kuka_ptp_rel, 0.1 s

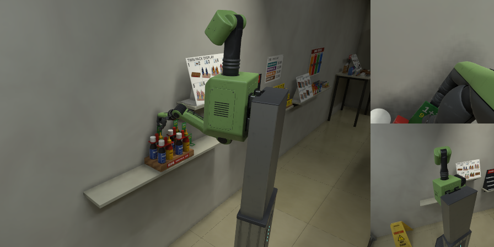R joints 9 24 107 -63 32, 577 -330 222, 34 -9 -94, 86 -37 35, 0, tips 16 36 124, 16 55 125, 6 45 63, -10 43 56. Torso joints 854. Base. Camera -258 984 844, 42 -83 -36, -89 -45 2

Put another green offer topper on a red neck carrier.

PTP_REL {A1 0.05, A2 -0.06, A3 0.01, A4 -0.06, A5 -0.06}
GRIP(11.6)
SET_middle({middle_x 0.0, middle_y 0.0, middle_z 1.7})
SET_ring({ring_x 0.0, ring_y -0.6, ring_z 3.1})
